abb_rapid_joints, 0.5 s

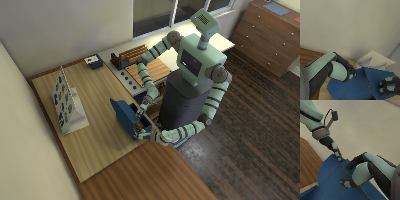R joints 61 23 -73 90 -4 -64 108, 566 75 1019, 65 26 -71, 66 26 70, 36, tips 13 14 104, 18 60 105, 4 67 105. L joints 44 33 -27 60 125 -42 17, 638 136 1020, 4 -96 -28, -100 -4 -1, 0, tips 14 -34 104, 18 -43 105, 4 -43 105. Torso joints 332. Base. Camera 962 585 2050, -42 -45 -79, -80 59 9
T_ROB_R: MoveAbsJ [60.7,22.7,-72.5,90.1,-4.4,-64.4,107.6], vmax, fine, tool0;
T_ROB_R: g_MoveTo 36.1;
T_ROB_R: Set_thumb [12.8,14.4,104.4];
T_ROB_R: Set_index [17.9,59.5,105.1];
T_ROB_R: Set_middle [4.0,66.7,105.5];
T_ROB_L: MoveAbsJ [44.0,32.7,-27.2,59.8,125.4,-41.5,17.2], vmax, fine, tool0;
T_ROB_L: g_MoveTo 0.0;
T_ROB_L: Set_thumb [13.6,-33.7,104.1];
T_ROB_L: Set_index [18.2,-42.8,105.4];
T_ROB_L: Set_middle [3.5,-43.4,105.1];
Set_torso [331.8];
Set_base [0.0,0.0,0.0];

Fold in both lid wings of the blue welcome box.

T_ROB_R: MoveAbsJ [56.2,16.8,-75.5,74.3,-36.0,-59.5,128.9], vmax, fine, tool0;
T_ROB_R: g_MoveTo 36.0;
T_ROB_R: Set_thumb [12.9,14.3,104.4];
T_ROB_R: Set_index [17.9,64.1,105.1];
T_ROB_R: Set_middle [3.9,61.6,104.5];
T_ROB_L: MoveAbsJ [44.1,32.6,-27.3,59.5,125.4,-41.6,17.2], vmax, fine, tool0;
T_ROB_L: g_MoveTo 0.4;
T_ROB_L: Set_thumb [16.3,-64.5,86.7];
T_ROB_L: Set_index [15.4,-23.2,94.9];
T_ROB_L: Set_middle [4.5,-32.3,99.4];
Set_torso [330.8];
